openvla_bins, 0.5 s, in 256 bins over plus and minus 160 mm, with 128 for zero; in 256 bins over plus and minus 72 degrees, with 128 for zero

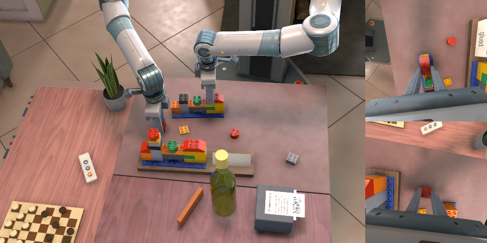R -78 17 1639, 9 59 80, 13 -80 58, 31. L 99 -87 1615, 10 60 80, -5 80 -59, 31. Base. Camera 1323, -10 -60 -80

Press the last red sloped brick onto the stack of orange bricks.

129 124 125 128 128 128 0 128 126 125 128 128 128 99 128 128 128
